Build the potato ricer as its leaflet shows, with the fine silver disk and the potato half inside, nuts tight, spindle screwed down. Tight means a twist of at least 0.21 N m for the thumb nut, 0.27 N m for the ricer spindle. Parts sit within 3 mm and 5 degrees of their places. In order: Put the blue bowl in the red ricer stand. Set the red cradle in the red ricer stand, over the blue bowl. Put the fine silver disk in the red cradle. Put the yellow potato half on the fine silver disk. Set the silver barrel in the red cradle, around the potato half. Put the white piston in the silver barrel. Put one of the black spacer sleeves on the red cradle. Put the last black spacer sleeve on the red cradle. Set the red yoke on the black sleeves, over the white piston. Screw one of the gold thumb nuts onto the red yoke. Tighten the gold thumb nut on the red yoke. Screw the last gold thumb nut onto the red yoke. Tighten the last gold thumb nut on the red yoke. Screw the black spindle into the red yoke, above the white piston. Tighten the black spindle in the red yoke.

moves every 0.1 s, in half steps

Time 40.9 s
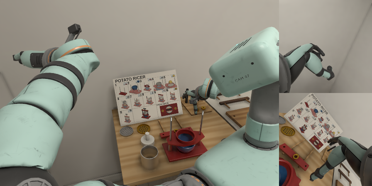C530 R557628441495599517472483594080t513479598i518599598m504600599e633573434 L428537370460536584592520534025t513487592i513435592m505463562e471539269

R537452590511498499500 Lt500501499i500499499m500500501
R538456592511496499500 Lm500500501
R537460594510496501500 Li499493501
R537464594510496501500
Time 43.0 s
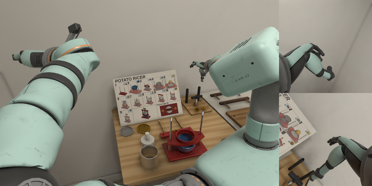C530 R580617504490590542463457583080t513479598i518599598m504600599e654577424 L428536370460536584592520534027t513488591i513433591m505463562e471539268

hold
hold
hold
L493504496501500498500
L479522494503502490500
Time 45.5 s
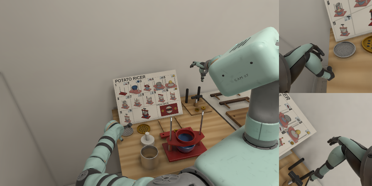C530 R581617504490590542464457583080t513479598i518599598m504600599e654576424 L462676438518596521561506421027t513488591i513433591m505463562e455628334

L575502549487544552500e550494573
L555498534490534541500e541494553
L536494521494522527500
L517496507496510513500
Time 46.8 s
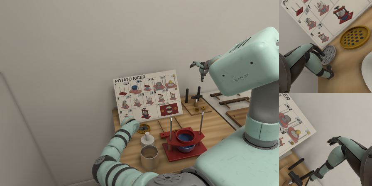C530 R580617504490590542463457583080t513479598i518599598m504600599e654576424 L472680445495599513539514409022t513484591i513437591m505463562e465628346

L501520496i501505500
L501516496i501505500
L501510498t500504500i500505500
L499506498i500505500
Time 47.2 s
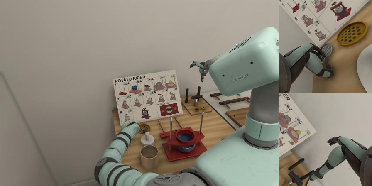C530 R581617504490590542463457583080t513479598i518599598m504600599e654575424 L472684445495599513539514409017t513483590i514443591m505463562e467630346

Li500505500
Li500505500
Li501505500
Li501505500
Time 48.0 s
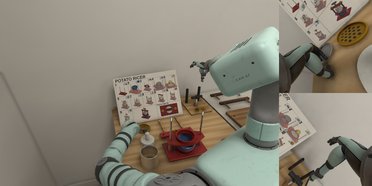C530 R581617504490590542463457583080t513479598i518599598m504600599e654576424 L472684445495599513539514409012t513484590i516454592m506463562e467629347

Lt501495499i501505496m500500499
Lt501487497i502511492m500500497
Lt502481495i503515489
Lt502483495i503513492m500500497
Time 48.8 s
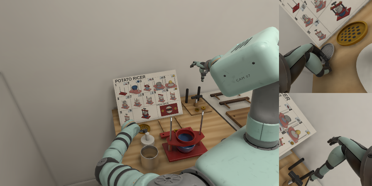C530 R581617504490590542464457583080t513479598i518599598m504600599e654576424 L472684445495599513539514409000t513473590i517462590m506463556e467630347

Lm500500498
Lm500500498
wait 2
L499498498i504515486m500499499
L499490498
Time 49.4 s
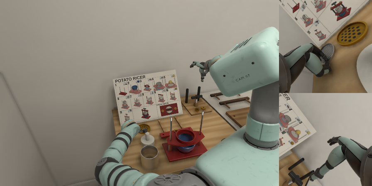C530 R580617504490590542463457583080t513479598i518599598m504600599e654576424 L472684445495599513539514409000t513473591i517462590m506463553e467630347

L499476498
L499466498
L501476496
L501488496
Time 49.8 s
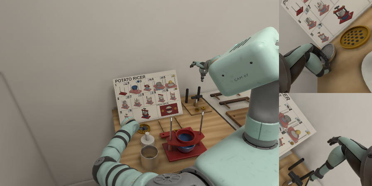C530 R580617504490590542464457583080t513479598i518599598m504600599e654575424 L472680445495599513539514409000t513473591i517461590m506462553e465628346

hold
hold
L503474503500504500500
L510446507500508500500
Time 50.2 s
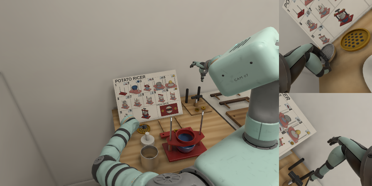C530 R580617504490590542463457583080t513479598i518599598m504600599e654576424 L473676446495599513537514408000t513473591i517461590m506462553e465627346

L525426514498512499500
L539414517496516499500e500454529
L555414518496518499500e507452533
L566422515496518499500
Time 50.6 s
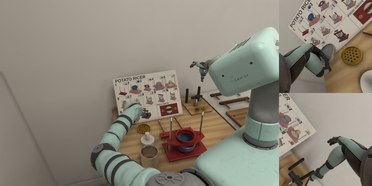C530 R580617504490590542463457583080t513479598i518599598m504600599e654576424 L483659450497599511525511404000t513473591i517461590m506462553e464618352

L576430510496518499500
L585438502498520499500
L589446494498520499500t503485491i504516484
L591454487496518499500
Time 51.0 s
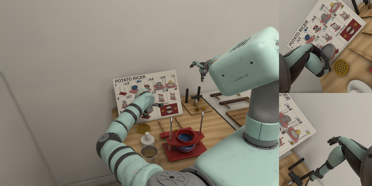C530 R580617504490590542463457583080t513479598i518599598m504600599e654576424 L502646451499600509511509401000t513473591i517462590m506462553e469612358

L592462477496518501500
L593470466496520501500
L590478455496520499500
L587484444496518499500e510494509
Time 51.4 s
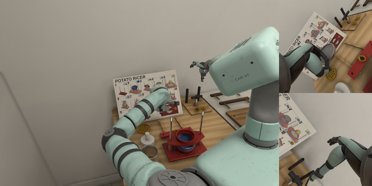C530 R581617504490590542463457583080t513479598i518599598m504600599e654576424 L523641443499600506496506400000t513473591i517462590m506462553e473610361

L580492433496518499500e505496504
L572500425496520501500
L563508418496522501500
L554516414494522500500
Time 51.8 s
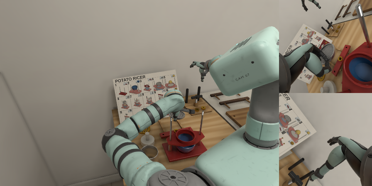C530 R581617504490590542463457583080t513479598i518599598m504600599e654575424 L539642427499600504481503402000t513473591i517462590m506462553e473610361

L542526412494522500500
L530534417494524500500
L515536434496522501500
L503532455496518501500
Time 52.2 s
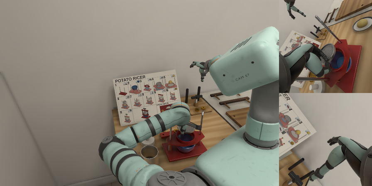C530 R580617504490590542463457583080t513479598i518599598m504600599e654575424 L544650411498600501465500406000t513473591i517462590m506462553e470616357

L498518477
L498504491
hold
hold
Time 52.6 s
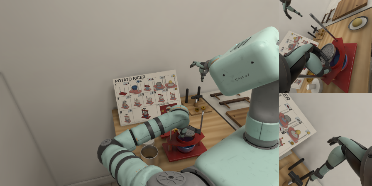C530 R580617504490590542463457583080t513479598i518599598m504600599e654575424 L544652409498600499462499407000t513473591i517462590m506462553e469617356

L499508498
L495520496499500502500
L497522497
L499520498
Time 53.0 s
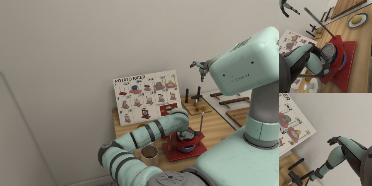C530 R580617504490590542463457583080t513479598i518599598m504600599e654575424 L543656409497600499462498407000t513473591i517462590m506462553e469619355

L499518498
L499512498
hold
L501498496t504486492i505516483
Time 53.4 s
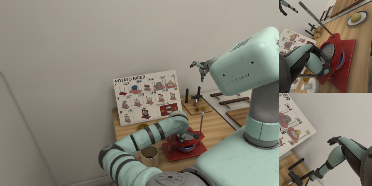C530 R580617504490590542463457583080t513479598i518599598m504600599e654575424 L543659409497600499462498407000t513473591i517462590m506462553e470622354

hold
hold
Lt503489494i504513488
L499498498t501496498i501505496
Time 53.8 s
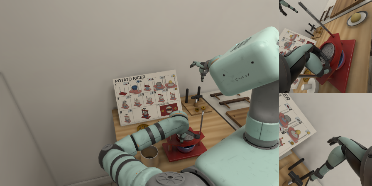C530 R580617504490590542463457583080t513479598i518599598m504600599e654575424 L544659409497600499462498407000t513473591i517462590m506462553e470622354

Lt500501500i500499500
hold
Lt500502500i499498501
Lt500503500i499498501
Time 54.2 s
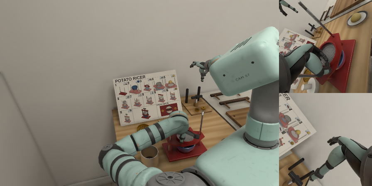C530 R580617504490590542463457583080t513479598i518599598m504600599e654575424 L543659409497600499462498407001t513474590i516460591m506462553e470622354

Lt500506500i499493501m500500501
Lt500509500i498487501m500499503
Lt501508500m500501506
Lt501503500i499492500m500501503
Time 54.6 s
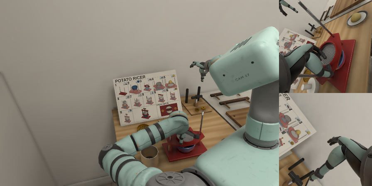C530 R580617504490590542463457583080t513479598i518599598m504600599e654575424 L543659409497600499462498407015t513483590i515448592m506463557e470622354

Lt501497500m499501506
Lt501494500
Lt501494500
Lt500494499
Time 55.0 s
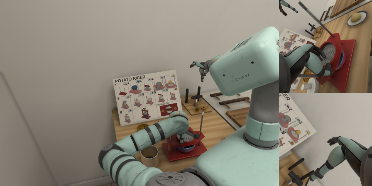C530 R580617504490590542463457583080t513479598i518599598m504600599e654575424 L543659409497600499462498407012t514479591i515446592m505463562e470622354

hold
R500498494501498498500t500503501i500499501m500498502 L501494498t500495498
R508502471499492498500t500509504i500494504m500492505 L500476500t500495498
R520508445497482497500t500508504i500492505m500494503 L500454500502500501500t501495499
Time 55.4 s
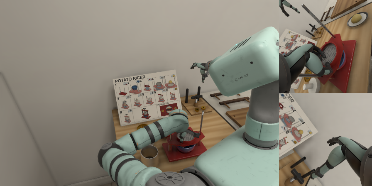C530 R582618500490590541459458581080t513484600i518596600m504595602e656575422 L543656410497600499462498407007t514475589i515446592m505463562e470621354

R529512423497474495500t500504501i500498500m500499499 L497430497506500502500t501498500
R533516408496470493500t500496498i500499501m500498501 L489412495508500502500t500501501
R533520401494470492500t500501500i500497502m500497502 L476404495508500502500
R531522401493468494500t500501501i500497502m500497503 L466400496510502503500
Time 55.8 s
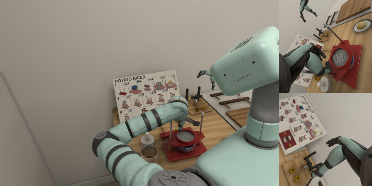C530 R589622480486592536440463571080t513485601i518593603m504592604e667571410 L540637409496600505462503408007t515475590i515446592m505463562e466609356

R533524401493468494500t500503502i500495502m500496502 L451404496510502503500
R533526401493468494500t500504502 L440412497510500503500e460454474
R532530403493468494500t500505501i500496501 L430422498512500503500
R531532407493468494500t500501500i500500501 L423434499512500503500
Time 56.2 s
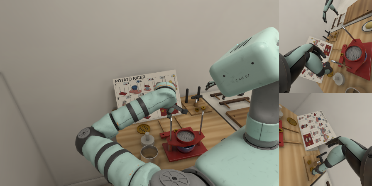C530 R596629459482594529423468556080t513490603i518588604m504589605e674565395 L526618410494599514461510408008t515475590i515446592m505463562e457598350

R525528422495474494500t500503501i500500501m500499500 L430450498510500503500
R517524440497480495500t500501501 L440468497508500502500
R515524448495482496500t500501501e459434497 L446474499506498502500
R517528442495478496500t500499500e453436505 L440476499506498502500
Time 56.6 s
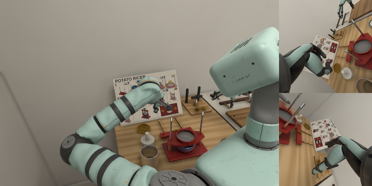C530 R601634446481595524414472543080t513491604i518587605m504589605e671553388 L512611410492598519462515409008t515475590i515446592m505463562e450596341

R521540429493472494500e462458508 L419476500510500503500
R523550419492466493500 L403478497513500504500
R525554422492464493500 L397488497513500504500e471530433
R522558429492464493500 L397500497515500504500
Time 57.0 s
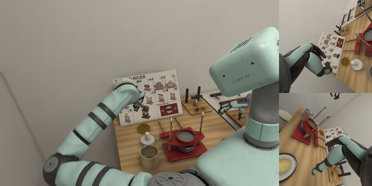C530 R606644432480597516406477525080t513490603i518587605m504589605e665548390 L494608410491596527461522411008t515475590i515446592m505463562e443599327

R519566441490464493500 L401516498517500505500
R518572453490466493500 L415528498517500507500
R514576465490466491500 L442538498515500506500
R510572474492468491500 L471534498513498504500
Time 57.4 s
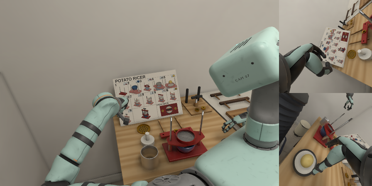C530 R609663420483599503401483497080t513490603i518587605m504589605e667557400 L474615410487591540459532414008t515475590i515446592m505463562e440609314

R504560485493474494500 L490516497
R502540492495482494500
R503518497 L501498498
hold
